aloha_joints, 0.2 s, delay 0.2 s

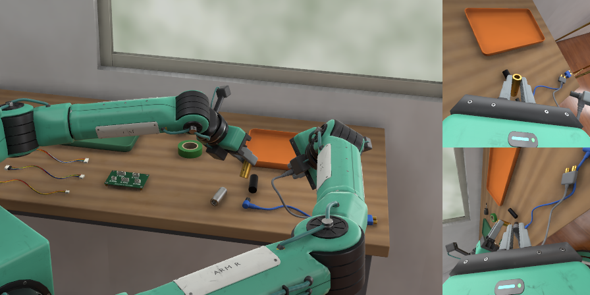R joints 95 21 -98 57 -55 47 37, 833 -38 949, 32 66 -68, -10 -69 -72, 13. L joints 80 25 -75 73 -127 60 56, 848 110 908, 67 -18 -72, -2 -97 22, 19. Torso joints 520. Camera -264 -823 1736, 65 59 -48, 68 -73 3
[1.394, 0.436, -1.317, 1.282, -2.214, 1.043, 0.969, 0.17, 1.651, 0.370, -1.702, 1.001, -0.956, 0.824, 0.653, 0.12, 0.520]

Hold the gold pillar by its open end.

[1.382, 0.456, -1.371, 1.313, -2.232, 0.807, 0.590, 0.00, 1.694, 0.344, -1.778, 0.993, -0.962, 0.830, 0.907, 0.00, 0.520]
